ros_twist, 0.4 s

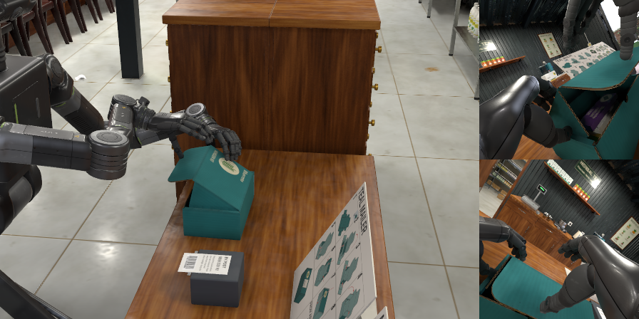R 473 163 203, 58 -1 -82, 82 -2 58, 90, tips 15 -6 125, 21 99 126, 4 100 125, -12 99 122, -28 99 105. L 538 244 119, 32 -64 -70, -54 48 -69, 49, tips 15 -18 124, 21 -84 126, 4 -79 125, -12 -76 122, -27 -78 109. Base. Camera 827 -1425 929, -13 89 -43, 99 14 0

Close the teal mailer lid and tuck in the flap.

right_twist: {linear: {x: 0.053, y: -0.001, z: -0.105}, angular: {x: 0.00, y: 0.00, z: 0.00}}
right_gripper: {position: 0.090}
right_thumb: {thumb_x: 0.000, thumb_y: 0.000, thumb_z: 0.000}
right_index: {index_x: 0.000, index_y: 0.000, index_z: 0.000}
right_middle: {middle_x: 0.000, middle_y: 0.000, middle_z: 0.000}
right_ring: {ring_x: 0.000, ring_y: 0.000, ring_z: 0.000}
right_little: {little_x: 0.000, little_y: 0.000, little_z: 0.000}
left_twist: {linear: {x: 0.000, y: 0.000, z: 0.000}, angular: {x: 0.00, y: 0.00, z: 0.00}}
left_gripper: {position: 0.052}
left_thumb: {thumb_x: 0.000, thumb_y: 0.000, thumb_z: 0.000}
left_index: {index_x: 0.000, index_y: 0.000, index_z: 0.000}
left_middle: {middle_x: 0.000, middle_y: 0.000, middle_z: 0.000}
left_ring: {ring_x: 0.000, ring_y: 0.000, ring_z: 0.000}
left_little: {little_x: 0.000, little_y: 0.000, little_z: 0.000}
cmd_vel: {linear: {x: 0.000, y: 0.000}, angular: {z: 0.000}}
